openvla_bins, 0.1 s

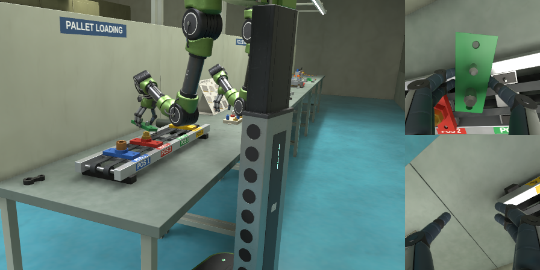R 128 -162 2132, -3 97 25, -76 14 -64, 80, tips 0 -49 145, 12 48 147, -12 48 147. L -299 -57 1795, -25 95 19, 65 2 76, 52, tips 0 34 145, 12 -35 146, -12 -35 147. Base. Camera 525, 3 -97 -24

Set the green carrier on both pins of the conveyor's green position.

128 128 128 128 128 128 162 128 128 128 128 128 128 128 128 128 147 132 134 131 115 117 76 128 128 128 128 128 128 128 128 128 128 128 128
